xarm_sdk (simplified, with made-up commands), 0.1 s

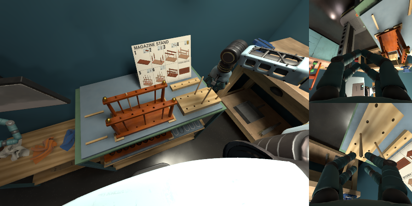R 439 -452 1003, 11 -18 -98, 83 56 -1, 18, tips 19 -17 131, 19 17 131, -19 17 131, -19 -17 131. L 347 382 1104, -30 -53 -79, 87 -50 0, 0, tips 19 8 130, 19 -5 131, -19 -7 130, -19 6 130. Base. Head -16 57. Camera 121 -19 1473, 53 -15 -84, -28 -96 0
right.set_servo_cartesian([439.0, -452.1, 1003.4, -179.5, 11.9, 124.3])
right.set_gripper_position(138)
right.move_thumb(18.6, -17.2, 131.3)
right.move_index(18.6, 17.1, 131.5)
right.move_middle(-18.6, 17.1, 130.9)
right.move_ring(-18.6, -17.0, 130.6)
left.set_servo_cartesian([346.7, 382.1, 1103.6, 179.9, 37.6, 60.1])
left.set_gripper_position(0)
left.move_thumb(18.8, 8.3, 130.2)
left.move_index(18.6, -4.7, 130.7)
left.move_middle(-18.6, -7.4, 130.2)
left.move_ring(-18.6, 5.9, 130.1)
base.move(0.0, 0.0, 0.0)
head.move(-16.2, 56.7)

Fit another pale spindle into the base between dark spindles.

right.set_servo_cartesian([438.6, -452.0, 1001.2, -179.6, 11.9, 124.3])
right.set_gripper_position(137)
right.move_thumb(18.6, -18.0, 131.3)
right.move_index(18.6, 17.7, 131.4)
right.move_middle(-18.6, 16.7, 131.0)
right.move_ring(-18.6, -16.5, 130.6)
left.set_servo_cartesian([346.3, 382.1, 1103.7, 179.9, 37.6, 60.1])
left.move_thumb(18.8, 5.9, 129.3)
left.move_index(18.6, -1.3, 129.3)
left.move_middle(-18.6, -3.4, 129.2)
left.move_ring(-18.6, 2.8, 128.9)
base.move(0.0, 0.1, 0.0)
